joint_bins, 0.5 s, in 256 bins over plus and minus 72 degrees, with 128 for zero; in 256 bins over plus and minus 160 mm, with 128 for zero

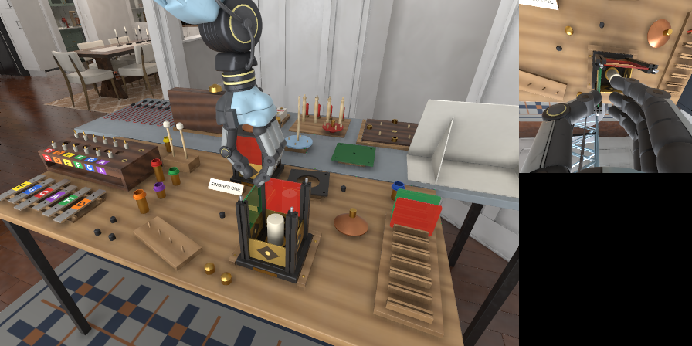R joints -22 25 -49 115 18 47 59, 592 -203 230, 0 -11 -99, -8 -99 11, 13, tips 0 -19 176, 30 17 178, 0 17 178, -30 17 178. Torso joints 481. Base. Camera 99 -362 541, 81 25 -53, 27 -96 -4

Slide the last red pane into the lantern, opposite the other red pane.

154 135 138 111 132 133 75 22 128 128 128 128 128 128 128 128 128 128 128 128 128 128 128 128
